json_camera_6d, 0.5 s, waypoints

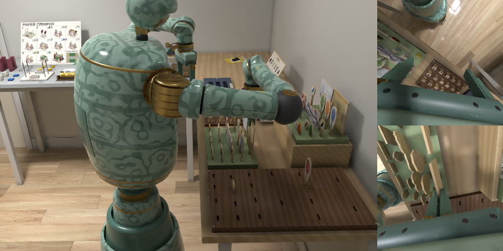R 231 -12 1323, 2 89 46, 100 -2 -1, 3. L -11 -196 1501, 2 88 47, -42 -42 81, 110. Base. Camera 748, -2 -88 -47
{"right": {"position": [0.231, -0.012, 1.323], "rotation": [0.000, -0.465, 0.885, 1.000, -0.019, -0.010], "gripper": 0.003}, "left": {"position": [-0.011, -0.196, 1.501], "rotation": [-0.909, 0.214, -0.358, -0.417, -0.416, 0.808], "gripper": 0.110}, "base": [0.000, 0.000, 0.000]}

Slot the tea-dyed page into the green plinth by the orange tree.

{"right": {"position": [0.232, 0.004, 1.332], "rotation": [0.000, -0.466, 0.885, 1.000, -0.021, -0.011], "gripper": 0.000}, "left": {"position": [-0.011, -0.196, 1.501], "rotation": [-0.909, 0.214, -0.358, -0.417, -0.416, 0.808], "gripper": 0.110}, "base": [0.000, 0.000, 0.000]}
